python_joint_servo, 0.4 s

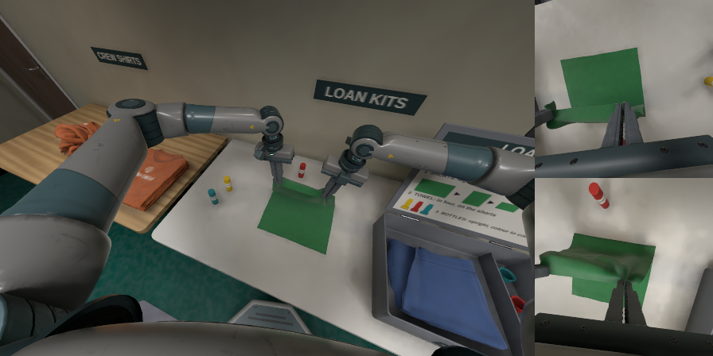R joints 80 43 -89 115 -99 78 -94, 549 -162 175, 4 15 -99, -24 -96 -16, 5. L joints 86 22 -96 96 -90 75 59, 596 20 176, -4 -15 -99, 24 96 -15, 5. Torso joints 798. Base. Head 7 49. Camera 134 9 720, 65 8 -75, 12 -99 0
right.servo_j([1.391, 0.757, -1.559, 2.012, -1.734, 1.369, -1.642])
right.gripper.move(0.005)
left.servo_j([1.492, 0.387, -1.670, 1.671, -1.579, 1.316, 1.029])
left.gripper.move(0.005)
torso.move(0.798)
base.move(0.000, 0.000, 0.000)
head.move(0.121, 0.851)

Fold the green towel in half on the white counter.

right.servo_j([1.337, 0.772, -1.588, 2.109, -1.817, 1.356, -1.549])
right.gripper.move(0.000)
left.servo_j([1.453, 0.422, -1.704, 1.787, -1.653, 1.288, 1.126])
left.gripper.move(0.000)
head.move(0.121, 0.850)
